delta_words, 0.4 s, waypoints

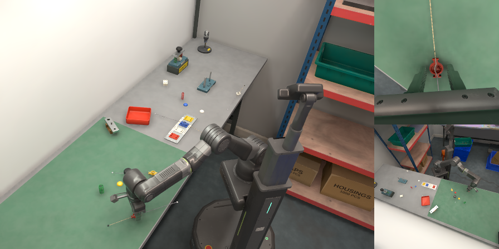R -120 1207 778, 0 100 0, -43 0 90, 40. Base. Camera 1228, 5 66 75, 100 -8 0

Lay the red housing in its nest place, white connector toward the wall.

R down 6 close 40 B500500500
